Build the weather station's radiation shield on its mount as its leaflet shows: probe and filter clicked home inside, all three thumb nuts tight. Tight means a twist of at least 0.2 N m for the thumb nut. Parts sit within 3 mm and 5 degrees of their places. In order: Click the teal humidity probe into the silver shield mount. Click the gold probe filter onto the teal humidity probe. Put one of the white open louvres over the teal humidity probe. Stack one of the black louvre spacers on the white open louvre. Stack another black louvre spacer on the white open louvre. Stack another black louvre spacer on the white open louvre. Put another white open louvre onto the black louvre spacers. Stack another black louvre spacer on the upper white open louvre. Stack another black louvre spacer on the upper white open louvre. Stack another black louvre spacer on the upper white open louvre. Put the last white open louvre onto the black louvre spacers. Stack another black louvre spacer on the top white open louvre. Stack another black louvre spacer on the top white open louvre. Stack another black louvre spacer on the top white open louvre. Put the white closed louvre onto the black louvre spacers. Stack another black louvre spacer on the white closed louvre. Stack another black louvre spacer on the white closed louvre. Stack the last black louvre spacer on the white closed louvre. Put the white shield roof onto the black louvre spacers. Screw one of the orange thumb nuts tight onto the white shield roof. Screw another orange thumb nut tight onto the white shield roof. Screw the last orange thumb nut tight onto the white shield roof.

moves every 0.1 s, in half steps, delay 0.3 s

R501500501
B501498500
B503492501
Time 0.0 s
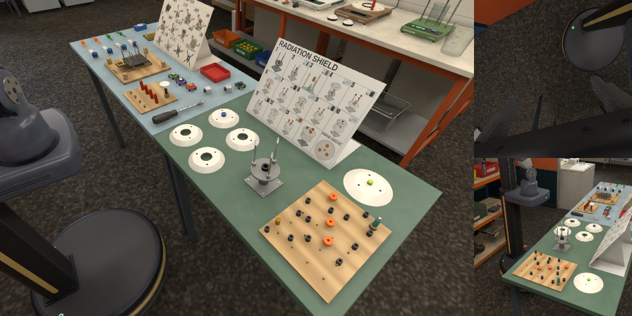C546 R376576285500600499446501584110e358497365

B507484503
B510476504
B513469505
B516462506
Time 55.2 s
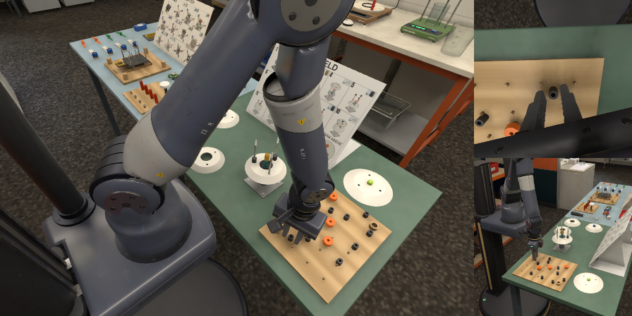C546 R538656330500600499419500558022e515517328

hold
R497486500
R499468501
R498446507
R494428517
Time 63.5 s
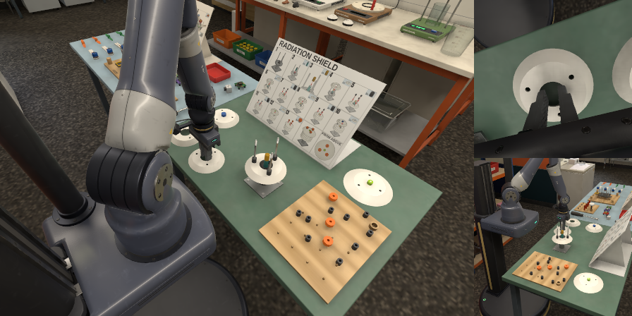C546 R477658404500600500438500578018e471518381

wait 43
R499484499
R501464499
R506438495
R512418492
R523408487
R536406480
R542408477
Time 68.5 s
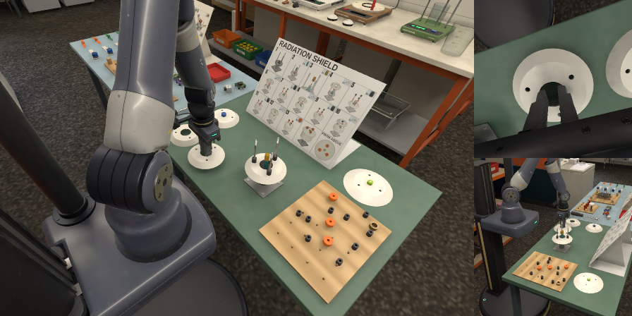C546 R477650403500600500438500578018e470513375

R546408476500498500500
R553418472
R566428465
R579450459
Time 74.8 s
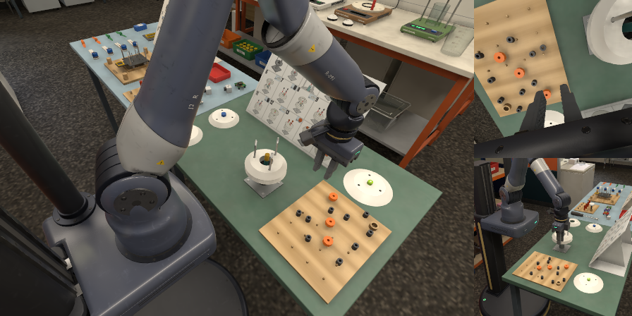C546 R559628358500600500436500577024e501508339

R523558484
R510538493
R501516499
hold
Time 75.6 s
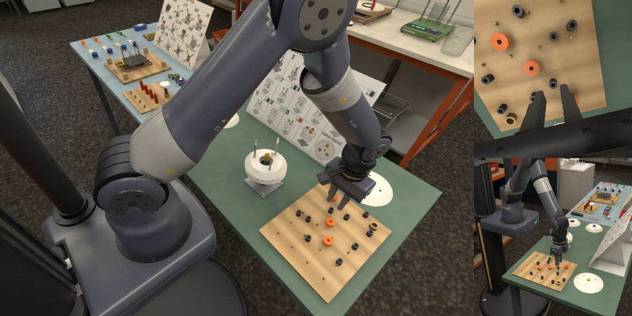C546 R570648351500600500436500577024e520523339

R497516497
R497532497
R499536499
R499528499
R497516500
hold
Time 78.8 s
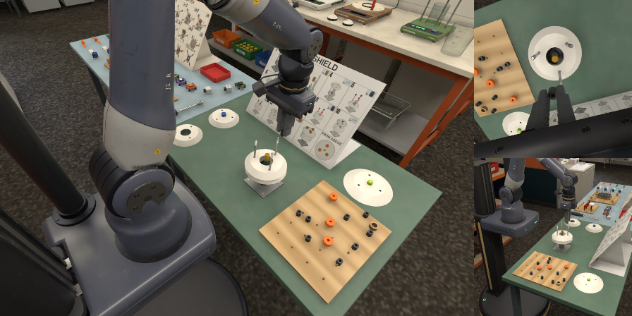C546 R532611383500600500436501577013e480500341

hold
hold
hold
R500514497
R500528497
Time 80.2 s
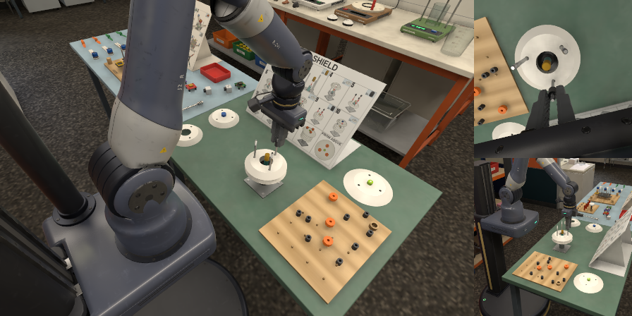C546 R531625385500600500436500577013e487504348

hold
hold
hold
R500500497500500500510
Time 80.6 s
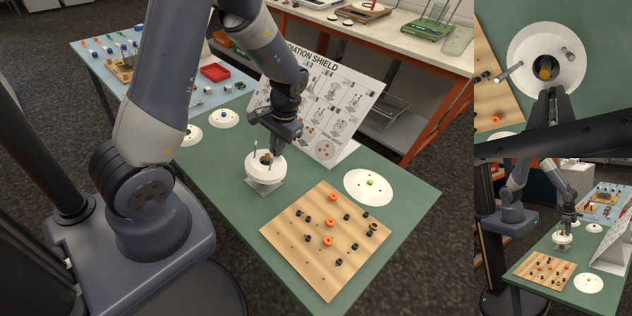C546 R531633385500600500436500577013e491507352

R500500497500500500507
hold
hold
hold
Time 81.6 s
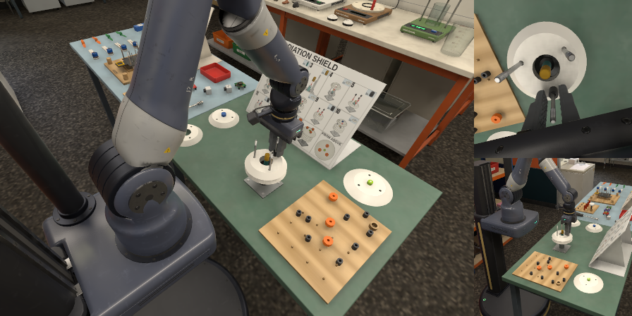C546 R531631385500600500436500577020e491507351

R519444444500516500500
R527474423499524501500
R531496411499528501500
R533520409500532500500
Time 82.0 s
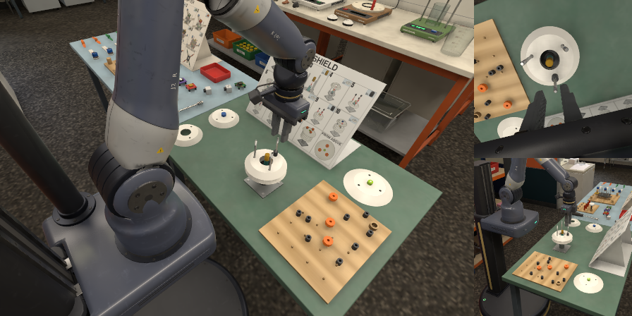C546 R532615382500600500438500579024e482501343

R533542418500534500500
R531566433499534499500
R527582450499532499500
R522592463499530499500
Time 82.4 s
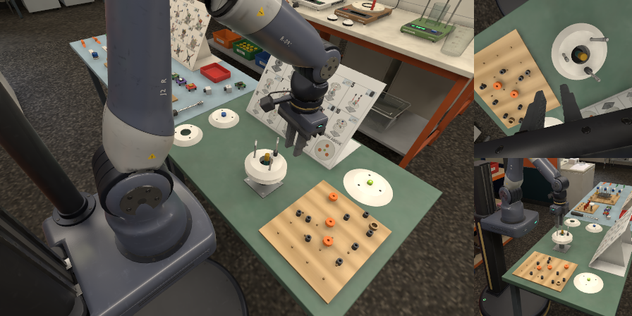C546 R538613364500600500455499590024e482500335

R519594468499528499500
R515582475500524500500
R510566485500516500500
R504548493499508499500
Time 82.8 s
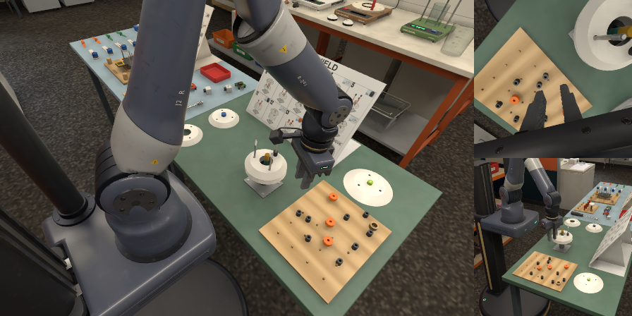C546 R544630352500600500479500598024e496505336

R500532497
R499516499
hold
hold
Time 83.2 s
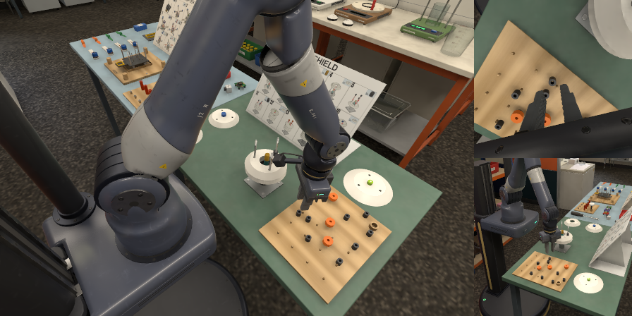C546 R547646349500600500492500600024e509513338

hold
R499508499
R499518499
R499528499
R499532499
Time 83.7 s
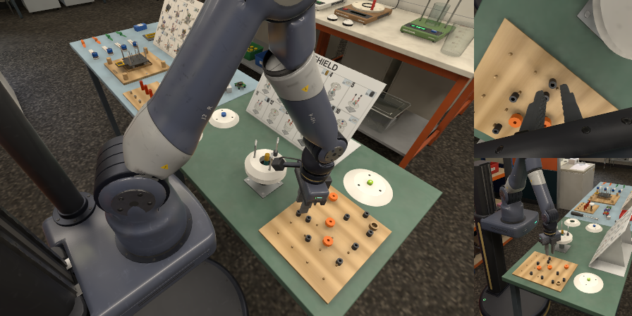C546 R547648349500600500492500600024e510514338

R497528500
R499518499
R499506499
R499502499
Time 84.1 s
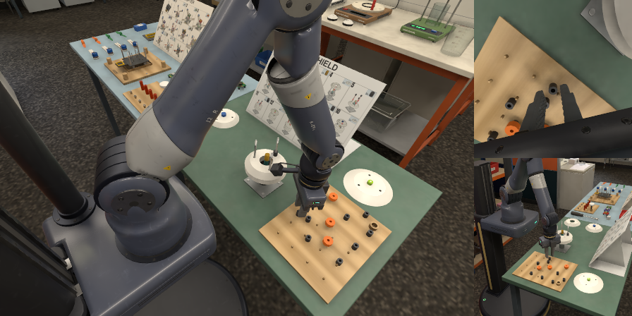C546 R547654348500600500492500600024e514518339

hold
R500500500500500500485
hold
hold
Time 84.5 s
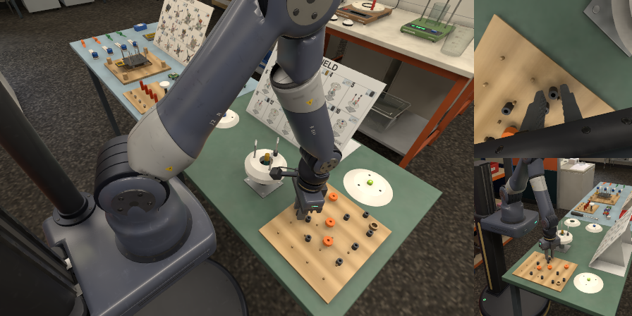C546 R546656348500600500492500600024e516520340

R499498499
hold
hold
hold
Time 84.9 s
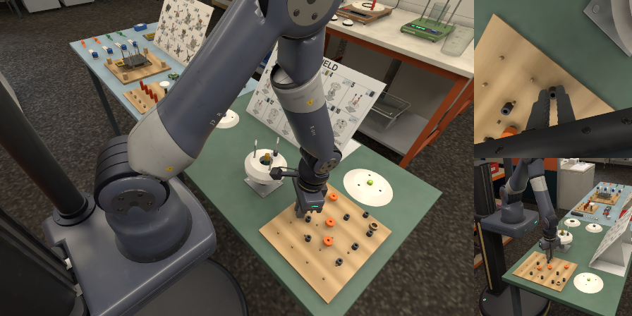C546 R547656348500600500492500600013e516520340

R499484499
R499462501
R496436507500498500500
R490416512500494500500
R482404522500490500500
R476398530501486501500
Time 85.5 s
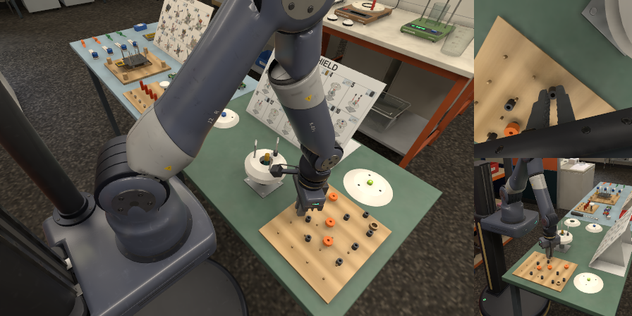C546 R547652349500600500492500600012e513517339

R473402533501484501500
R470404536500484500500
R459414547500482500500
R447430558500482503500
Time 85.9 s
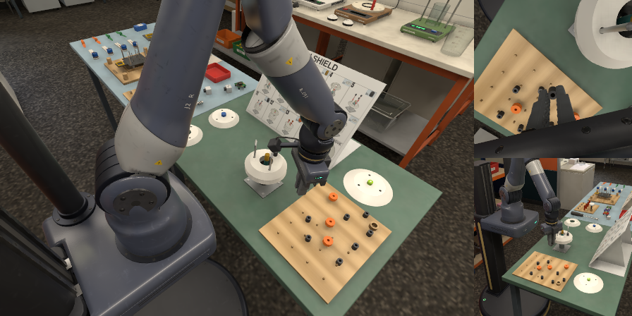C546 R543632353500600500485500599012e496506337

R437456564500482503500
R430478571500484500500
R428492570500484500500
R437498559501486501500
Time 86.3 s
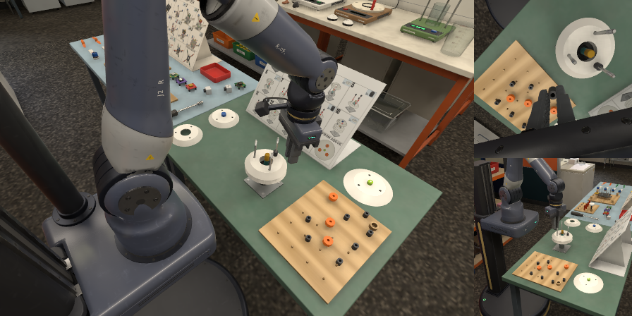C546 R534614363500600500472500596012e479499334

R453502544501490501500
R472502526
R487502512501498501500
hold
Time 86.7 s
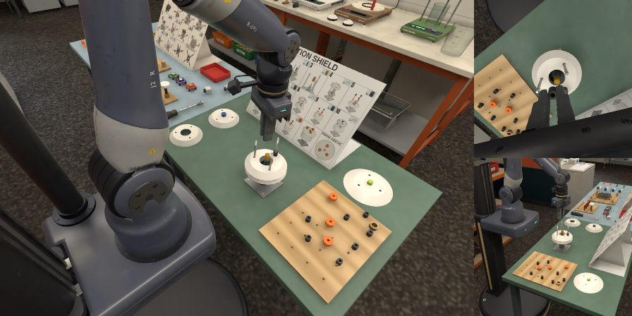C546 R519610378501600499460501592012e471497336

hold
hold
R500512500
R500524500
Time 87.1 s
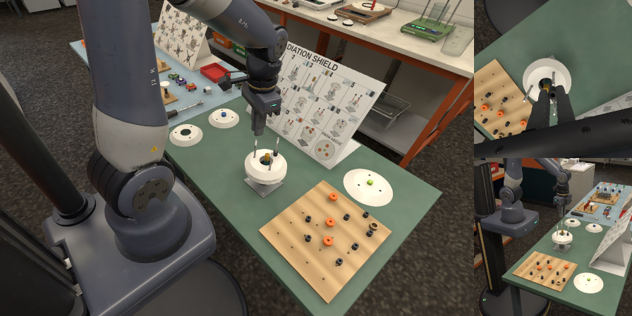C546 R515611382500600500458500591012e471497337

R500524500
R500520500
R499520499
R500522497
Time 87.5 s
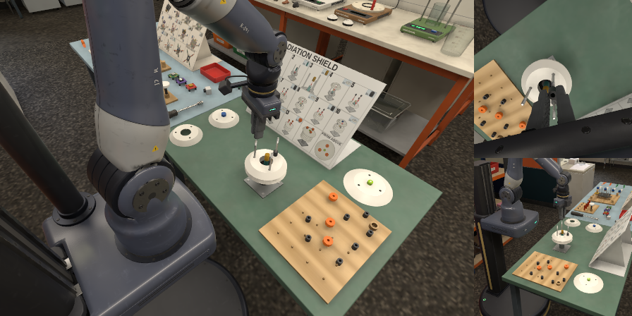C546 R516614382500600500458500591012e472498338

R500536497
R500550500
R500556500
R500550497
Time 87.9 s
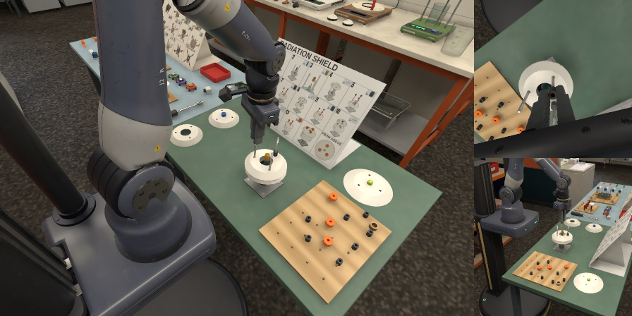C546 R516619382500600500458500591012e475499341

R500538497
R499522499
R500510500
hold
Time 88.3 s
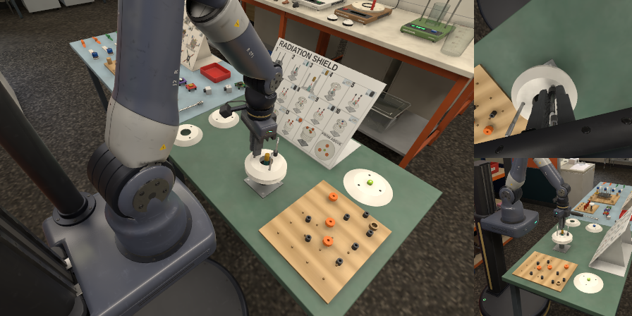C546 R516631382500600499458500591012e481502348

hold
hold
R499498499500500500510
R499498499500500500508
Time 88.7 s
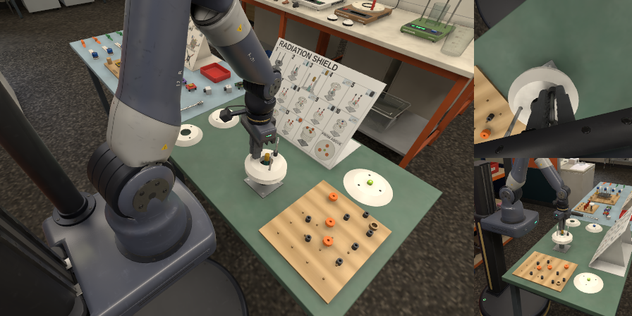C546 R516633382500600500458500591012e484504350

hold
hold
hold
hold
R501480499
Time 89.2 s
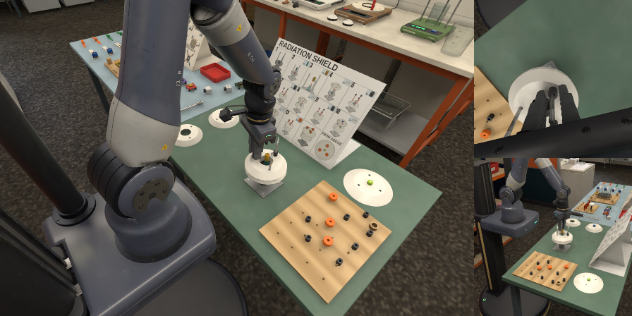C546 R515633382500600500458500591020e483504350

R501456499
R500424497
R504406493500498500503
R531422471500492500500
R557454447500484500500
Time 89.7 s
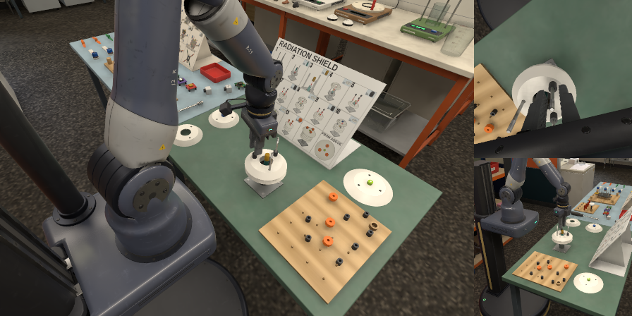C546 R516626382500600500458500591020e481502347

R575482430500478500500
R579500426499476501500
R579520423499474501500
R578538425500474500500
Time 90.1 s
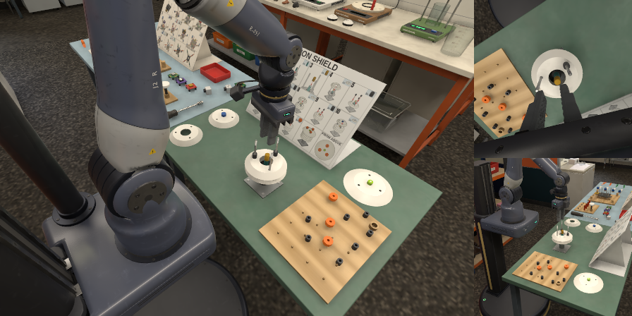C546 R524612374500600500451500587023e473498336

R564558434500474500500
R556576440499472499500
R544588448499474499500
R537592452499476499500
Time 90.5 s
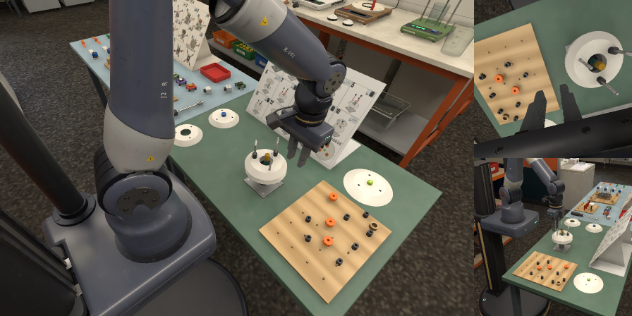C546 R541617358500600501435499576023e483500335

R530588461499480499500
R522582468500484500500
R512560481501490499500
R503540492
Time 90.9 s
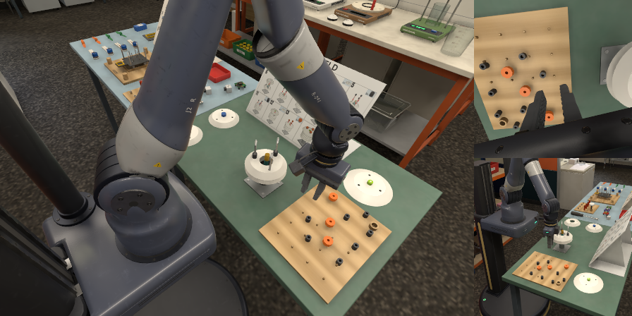C546 R550636347499600500422500563023e501508335

R499518499
hold
hold
hold
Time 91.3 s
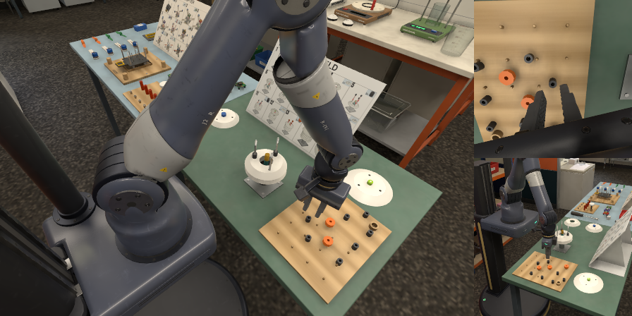C546 R553648344500600500418500558023e512515335

hold
R499508499
R500520497
R499528496
R497530497
R499526499
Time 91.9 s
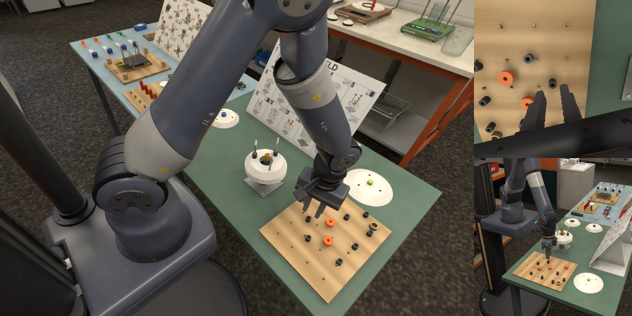C546 R552649344500600500418500558023e513516335

R500518500
R499508499
hold
hold
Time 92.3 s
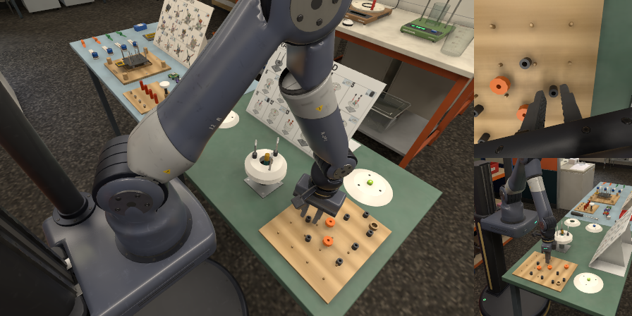C546 R552655344500600500419500558023e518520336

R500500500500500500485
hold
hold
hold
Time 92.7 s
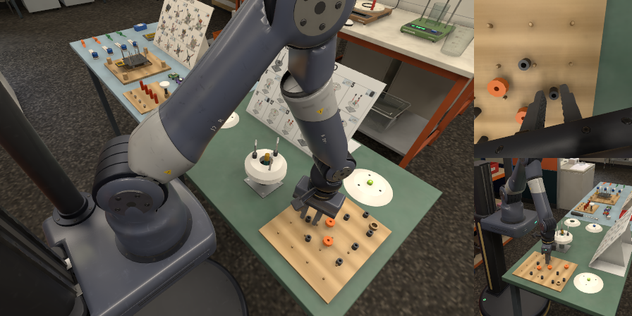C546 R552656343500600500419500558023e519521336

hold
hold
R499482499
R497462500500500500505
R491434508
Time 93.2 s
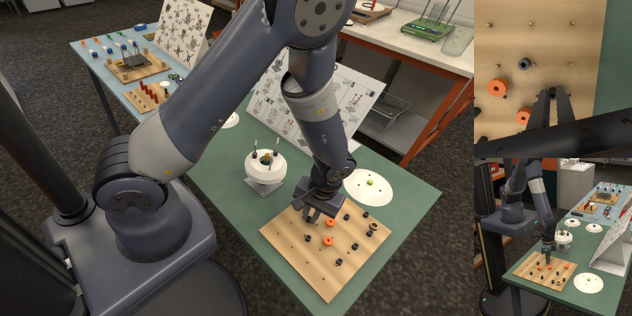C546 R553656344500600500418500558012e519521336

R485414519
R474408530
R466408540
R463408545
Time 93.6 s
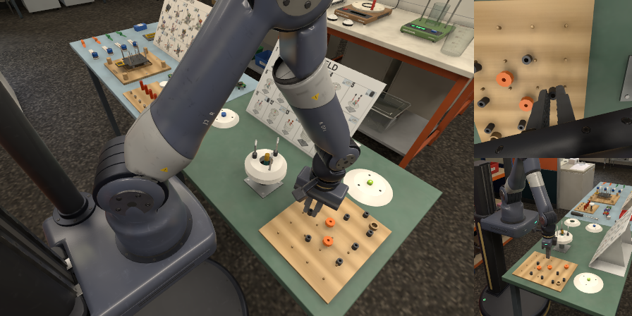C546 R552646345500600500419500558012e513516335

R460410548
R452418551
R443428553500500500500
R436450552
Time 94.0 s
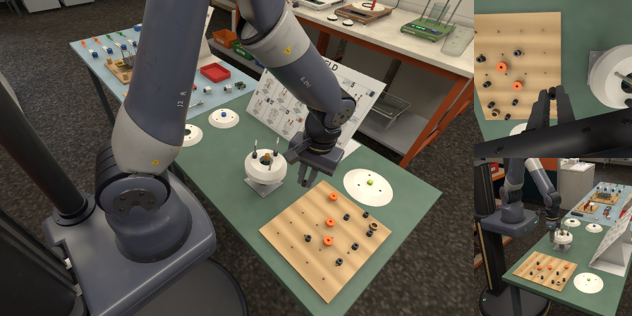C546 R544626354500600500418500558012e495504335

R436470549
R449486536
R467496523
R484500509
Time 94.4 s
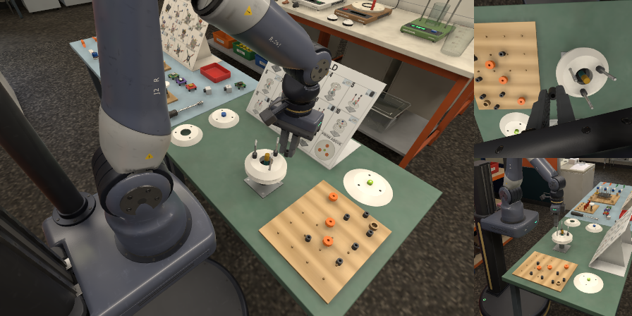C546 R531612365501600500418501558012e478498334

hold
hold
hold
R500514497
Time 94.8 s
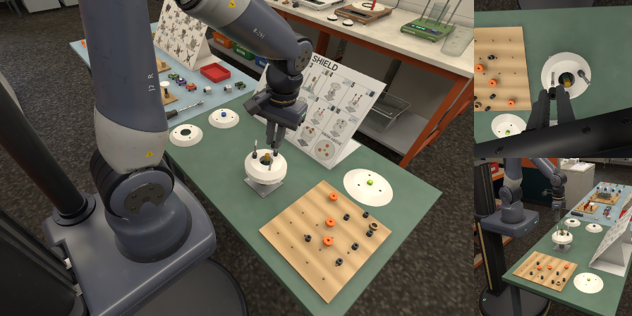C546 R525611370500600500418500558012e473497334

R500528497
R500528497
R499524499
R499532499
R499544499
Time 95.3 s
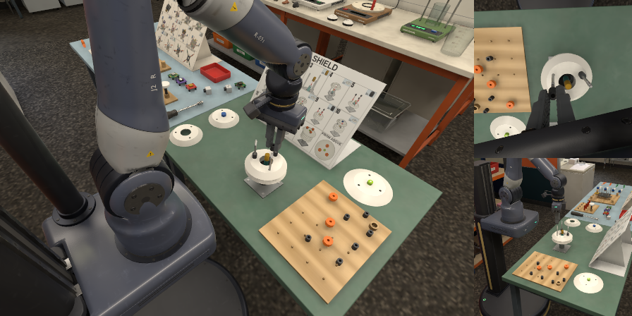C546 R525614370500600500418500558012e475498335

R500556500
R500562500
R499550499
R499532499
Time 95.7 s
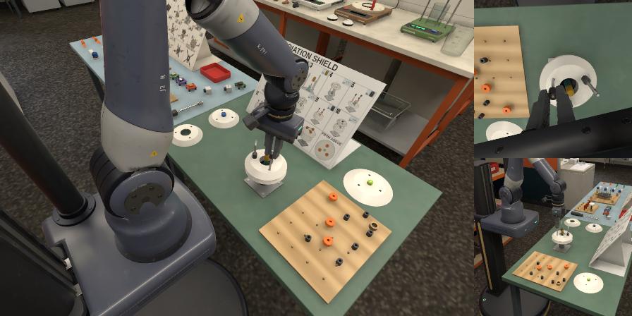C546 R525621370500600500418500558012e480500338

R499514499
hold
hold
R500498497500500500510
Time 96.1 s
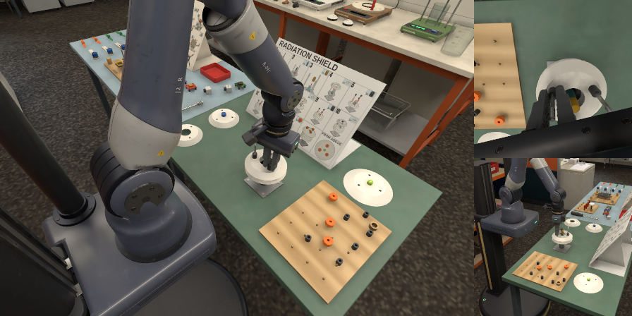C546 R525632370500600500419500558012e487503344

R500500497500500500508
hold
hold
R500498500
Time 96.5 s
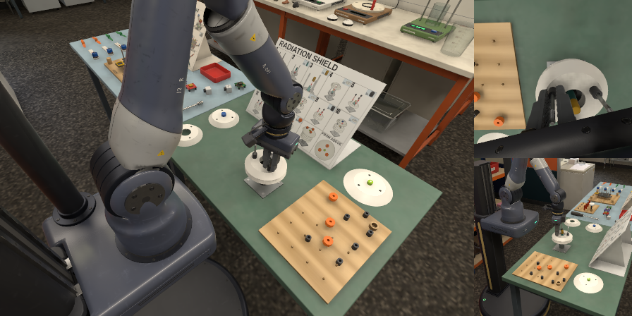C546 R525633370500600500419500558016e488503344

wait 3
R499480499
R499458499
R500428500500500500500
R498410504500500500492
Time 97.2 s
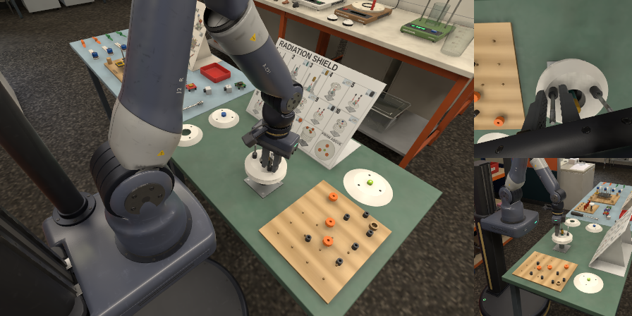C546 R525633370500600500419500558020e488503344

R478422526500498500500
R454450554
R440476573499496501500
R432494580
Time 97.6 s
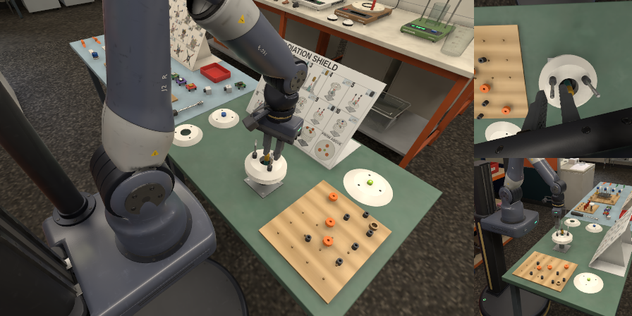C546 R525618370500600500418500558017e477499337

R428508581500496500500
R425516578501496501500
R424524574501496501500
R424532571501494501500
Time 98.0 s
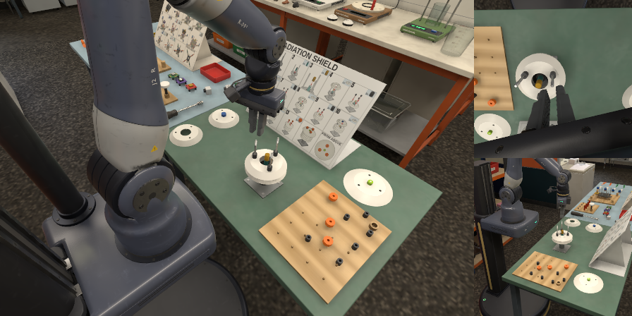C546 R513612384500600499417501556012e471498338

R424538565
R421544562501496501500
R423548561501496501500
R423550561501496501500
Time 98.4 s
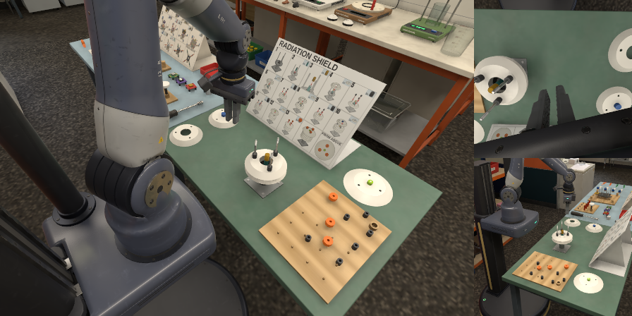C546 R497616401500600499415501553012e469500347

R424550560501496501500
R426548558503494500500
R422548560
R423548558501496501500
